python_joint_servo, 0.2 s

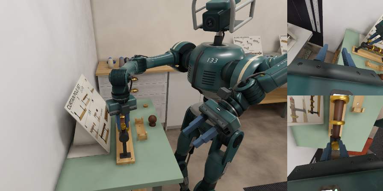R joints 89 0 -79 55 -98 98 146, 549 23 180, 0 0 -100, -100 3 0, 24. L joints 1 136 -13 138 20 -16 -68, 442 298 271, 79 -18 -58, -21 -98 2, 46. Torso joints 479. Base. Camera 763 592 605, -43 -79 -43, -87 49 -1
right.servo_j([1.545, -0.007, -1.382, 0.954, -1.704, 1.712, 2.547])
right.gripper.move(0.024)
left.servo_j([0.016, 2.375, -0.232, 2.416, 0.349, -0.271, -1.189])
left.gripper.move(0.046)
torso.move(0.479)
base.move(0.000, 0.000, 0.000)

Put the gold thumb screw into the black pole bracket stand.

right.servo_j([1.547, -0.006, -1.378, 0.959, -1.709, 1.719, 2.741])
right.gripper.move(0.016)
left.servo_j([0.018, 2.375, -0.232, 2.418, 0.349, -0.272, -1.189])
base.move(0.000, 0.000, -0.001)
